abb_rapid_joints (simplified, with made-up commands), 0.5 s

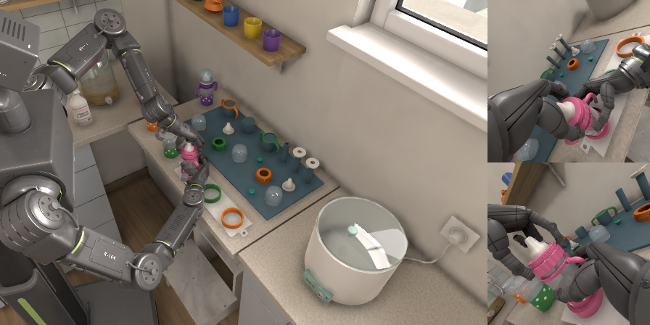R joints 30 8 -61 74 119 -19 -6, 458 189 72, -33 93 -14, 94 33 0, 52, tips 13 8 105, 17 72 105, 3 73 105, -11 72 102, -23 69 92. L joints 113 52 -139 129 38 -51 93, 456 193 122, -2 1 -100, -99 12 2, 53, tips 12 -7 105, 20 -72 105, 5 -72 105, -8 -34 52, -17 -33 47. Torso joints 821. Base. Camera 315 -732 1028, 24 65 -72, 95 -30 5
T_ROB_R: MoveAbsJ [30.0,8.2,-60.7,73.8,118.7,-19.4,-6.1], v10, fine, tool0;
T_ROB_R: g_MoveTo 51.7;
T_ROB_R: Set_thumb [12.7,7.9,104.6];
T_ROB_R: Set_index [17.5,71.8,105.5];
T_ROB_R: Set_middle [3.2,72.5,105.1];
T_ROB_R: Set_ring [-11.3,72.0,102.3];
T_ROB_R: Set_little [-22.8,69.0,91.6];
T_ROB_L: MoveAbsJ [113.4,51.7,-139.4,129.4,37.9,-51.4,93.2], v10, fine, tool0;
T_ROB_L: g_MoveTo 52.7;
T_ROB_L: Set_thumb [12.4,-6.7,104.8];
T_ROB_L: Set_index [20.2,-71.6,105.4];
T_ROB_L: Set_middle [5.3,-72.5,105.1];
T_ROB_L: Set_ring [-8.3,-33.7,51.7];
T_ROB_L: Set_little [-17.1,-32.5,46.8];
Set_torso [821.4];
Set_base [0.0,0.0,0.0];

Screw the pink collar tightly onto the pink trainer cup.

T_ROB_R: MoveAbsJ [29.9,8.0,-60.5,73.5,118.8,-19.7,-6.2], v10, fine, tool0;
T_ROB_R: g_MoveTo 36.7;
T_ROB_R: Set_thumb [14.4,34.0,100.3];
T_ROB_R: Set_index [17.7,58.4,104.3];
T_ROB_R: Set_middle [3.4,65.0,104.1];
T_ROB_R: Set_ring [-10.5,68.1,102.4];
T_ROB_R: Set_little [-22.8,69.2,91.6];
T_ROB_L: MoveAbsJ [119.2,55.1,-147.4,118.1,87.2,-17.3,4.0], v100, fine, tool0;
T_ROB_L: g_MoveTo 37.7;
T_ROB_L: Set_thumb [13.9,-30.0,101.7];
T_ROB_L: Set_index [19.1,-57.9,104.5];
T_ROB_L: Set_middle [5.3,-59.5,103.1];
T_ROB_L: Set_ring [-8.2,-33.6,48.6];
T_ROB_L: Set_little [-17.5,-33.6,43.7];
Set_base [-0.1,-0.1,0.0];
